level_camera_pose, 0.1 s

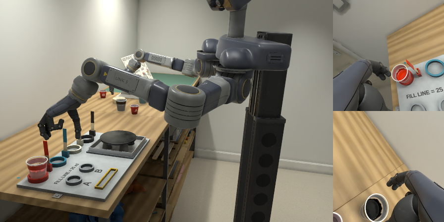R -246 427 1749, 0 100 0, -98 0 -19, 84, tips 15 -2 125, 23 96 126, 6 96 125, -9 40 66, -21 39 59. L -311 365 907, 0 100 1, 100 0 6, 76, tips 15 -1 125, 24 -92 126, 6 -92 126, -10 -41 66, -21 -39 60. Base. Camera 538, 1 29 96, 100 -4 0
R439607687500600500402500481084t500500500i500500500m500500500r500500500l500500500 L422591477500600501600500506076t500500500i500500500m500500500r500500500l500500500 B500500500

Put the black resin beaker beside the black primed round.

Rt500499500
